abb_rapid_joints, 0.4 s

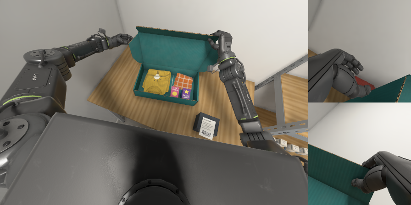R joints 22 34 -22 102 -26 -4 76, 634 -168 1167, 82 46 -35, 39 0 92, 0, tips 14 33 104, 18 45 105, 3 42 105, -10 40 102, -23 41 92. L joints 71 44 -96 47 9 41 160, 684 261 1064, 11 -97 -20, -98 -15 16, 34, tips 13 -16 104, 18 -63 105, 3 -62 105, -10 -63 102, -23 -65 92. Torso joints 844. Base. Camera 113 11 1490, 40 7 -91, 18 -98 0
T_ROB_R: MoveAbsJ [21.9,33.8,-22.5,102.1,-25.7,-4.2,75.7], vmax, fine, tool0;
T_ROB_R: g_MoveTo 0.0;
T_ROB_R: Set_thumb [14.2,33.0,104.1];
T_ROB_R: Set_index [18.2,44.7,105.1];
T_ROB_R: Set_middle [3.4,41.6,104.5];
T_ROB_R: Set_ring [-10.2,39.5,101.9];
T_ROB_R: Set_little [-22.8,40.8,91.5];
T_ROB_L: MoveAbsJ [70.6,44.2,-96.1,46.9,8.6,41.2,160.3], vmax, fine, tool0;
T_ROB_L: g_MoveTo 34.2;
T_ROB_L: Set_thumb [12.5,-15.9,104.4];
T_ROB_L: Set_index [17.7,-62.8,105.5];
T_ROB_L: Set_middle [3.5,-62.5,105.4];
T_ROB_L: Set_ring [-10.5,-63.2,102.2];
T_ROB_L: Set_little [-23.1,-64.8,91.6];
Set_torso [843.6];
Set_base [0.0,0.0,0.0];

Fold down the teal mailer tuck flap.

T_ROB_R: MoveAbsJ [16.0,21.1,-11.2,97.5,-32.4,10.1,68.0], vmax, fine, tool0;
T_ROB_R: g_MoveTo 0.3;
T_ROB_R: Set_thumb [15.4,62.9,88.1];
T_ROB_R: Set_index [16.1,28.1,97.3];
T_ROB_R: Set_middle [3.5,37.0,102.2];
T_ROB_R: Set_ring [-9.7,37.0,100.6];
T_ROB_R: Set_little [-22.3,40.5,91.2];
T_ROB_L: MoveAbsJ [70.6,43.7,-96.2,46.1,8.6,41.5,160.4], vmax, fine, tool0;
T_ROB_L: Set_thumb [11.9,-16.3,104.3];
T_ROB_L: Set_index [17.7,-62.0,105.4];
T_ROB_L: Set_little [-23.2,-64.6,91.6];
Set_base [-0.2,0.1,0.0];
